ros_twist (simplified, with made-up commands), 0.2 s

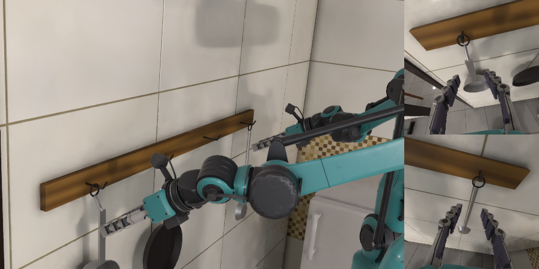R 443 -542 1502, 86 -14 -50, -16 -99 0, 48. L 554 186 1499, 81 -13 -57, -16 -99 0, 60. Camera 103 1008 1949, 32 -91 -26, -93 -35 8

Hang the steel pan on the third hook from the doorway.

right_twist: {linear: {x: 0.000, y: 0.000, z: 0.000}, angular: {x: 0.00, y: 0.00, z: 0.00}}
right_gripper: {position: 0.048}
left_twist: {linear: {x: 0.040, y: -0.007, z: -0.014}, angular: {x: -0.01, y: -0.04, z: -0.02}}
left_gripper: {position: 0.053}
